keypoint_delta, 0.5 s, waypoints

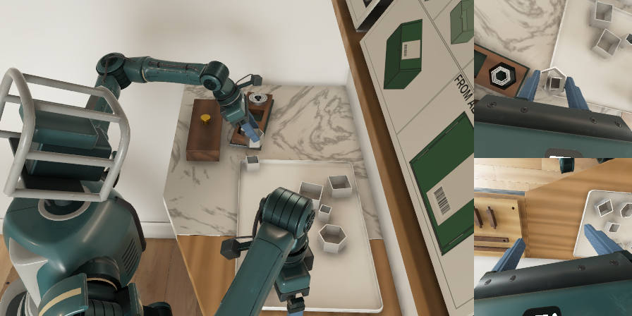R 75 739 501, 0 100 0, -27 0 96, 110. L 51 865 1127, 51 86 0, 2 -1 -100, 47. Base. Camera 986, 0 65 76, 100 0 0

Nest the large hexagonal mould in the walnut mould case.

R500500500 L489512593511501544480501523
